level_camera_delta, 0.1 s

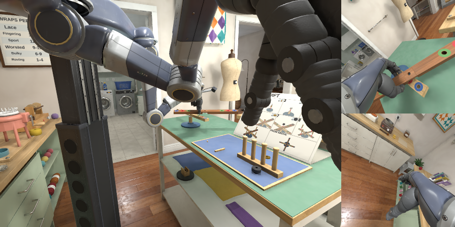R 91 42 108, 2 100 1, 15 0 -99, 96, tips 15 -12 123, 21 106 124, 4 106 125, -13 107 122, -28 104 102. L 183 228 1067, 7 98 21, -11 21 -97, 26, tips 15 -25 124, 24 -67 125, 6 -67 125, -10 -42 56, -22 -42 51. Base. Camera 375, -1 22 98, 100 4 0

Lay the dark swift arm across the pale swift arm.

R500500500500500500500 L469495557490474498485t502476492i498512496m499511496r500500500l500500500 B500500500
